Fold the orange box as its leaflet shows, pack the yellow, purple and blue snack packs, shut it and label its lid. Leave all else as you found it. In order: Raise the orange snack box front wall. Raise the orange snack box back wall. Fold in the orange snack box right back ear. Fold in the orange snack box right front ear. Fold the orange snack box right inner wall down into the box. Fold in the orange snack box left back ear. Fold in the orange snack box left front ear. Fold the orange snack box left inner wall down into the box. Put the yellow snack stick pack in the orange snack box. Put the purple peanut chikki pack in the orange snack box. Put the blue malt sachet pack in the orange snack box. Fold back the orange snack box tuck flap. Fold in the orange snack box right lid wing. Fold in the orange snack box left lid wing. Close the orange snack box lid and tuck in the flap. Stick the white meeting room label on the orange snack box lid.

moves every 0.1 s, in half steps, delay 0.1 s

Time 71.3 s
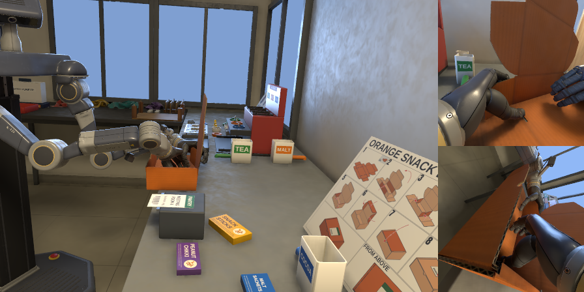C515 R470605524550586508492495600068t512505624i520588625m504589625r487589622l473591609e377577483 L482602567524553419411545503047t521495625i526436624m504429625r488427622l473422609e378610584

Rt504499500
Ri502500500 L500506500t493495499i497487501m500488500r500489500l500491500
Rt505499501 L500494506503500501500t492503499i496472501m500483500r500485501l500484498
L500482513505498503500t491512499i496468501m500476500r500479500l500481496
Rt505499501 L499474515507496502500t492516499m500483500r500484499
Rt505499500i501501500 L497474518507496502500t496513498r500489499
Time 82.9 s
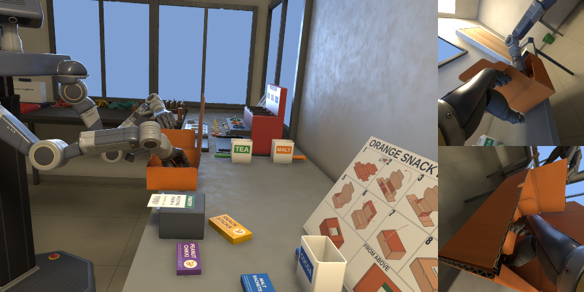C515 R471605524550586508492495600062t511511624i520586625m504588625r487589622l473591609e377577484 L451580577545578457492551586089t515505624i521401625m504402625r488401622l472401605e384606596

L529498466520510490500t500495500i500505500m500505500r500505500l500504502
L535500459524512488500t500495500i500505500r500505500
L533504460521510487500t500495500i500505500m500505500r500505500l500502501
L530512457519506486500t500495500i500505500m500505500r500505500l500504502
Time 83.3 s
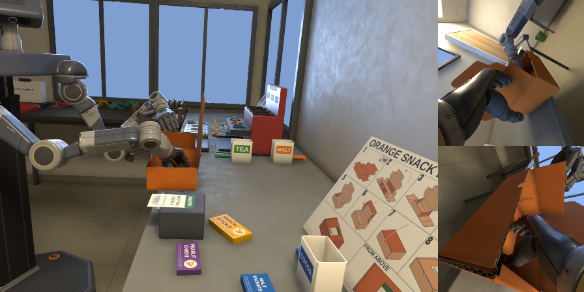C515 R471605524550586508492495600062t511511624i520586625m504588625r487589622l473591609e377577484 L456580572547580464500541591078t515500624i521407625m504406625r488405622l472405607e389604596

L526520456519502486500t500495500i500504500m500505500r500505500l500504502
L523524461517500488500t500495500i500505500m500505500r500505500l500504501
L519528469517498488500t500496500i500505500m500505500r500505500l500504501
L515532476519496488500t500496500i500505500m500505500r500505500l500504500
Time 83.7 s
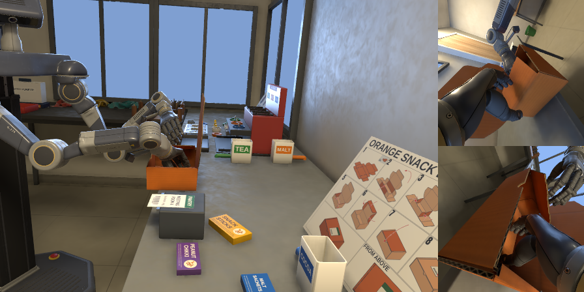C515 R471605524550586508492495600062t511511624i520586625m504588625r487589622l473591609e377577484 L463584563555579474506527596065t515494624i521415625m504413625r488412621l473412609e389604593

L513534481519494488500t500496500i500505500m500505500r500505500l499501499
L508534487518490490500t500496500i500505500m500505500r500505500l499499499
L502532493517488493500t500496500i500505500m500505500r500505500l499497498
L497530497515488495500t500496500i500505500m500505500r500505500l499497498
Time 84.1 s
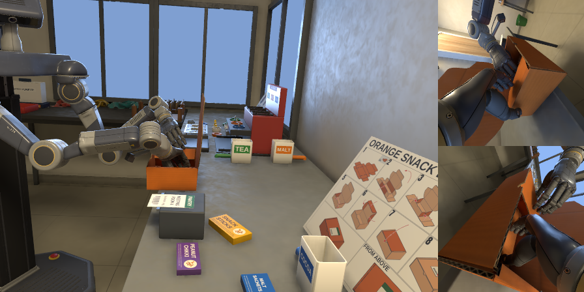C515 R471605524550586508492495600062t511511624i520586625m504588625r487589622l473591609e377577484 L465590560562577486503515599056t515490624i521420625m504418625r488418622l473417611e385606591

L497528499516490497500t500496500i501500500m500505500r500505500l499496498
L497526499512492498500t500496500i500499500m500505500r500505500l499492498
L496522501508492499500t500496500m500505500r500505500
L497520503506494500500t500496500m500505500r500505500
